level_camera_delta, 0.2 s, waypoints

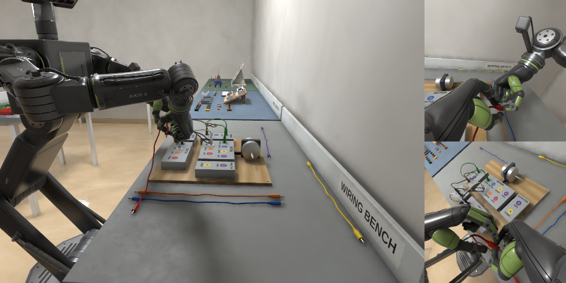R -144 239 753, -73 60 32, 68 58 45, 1, tips 18 35 106, 19 57 107, 7 45 63, -10 43 56, -22 42 51. L -139 217 771, 8 67 -73, -100 9 -3, 22, tips 15 -28 125, 24 -66 125, 7 -65 125, -10 -40 66, -21 -39 60. Base. Camera 407, 0 33 94, 100 0 0

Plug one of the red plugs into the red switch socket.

R500500501500500500499t502504499i501495498m500500500r500500500l501499501 L497502498495495497499t500500500i500500500m500499500r500500500l501500499 B500500500
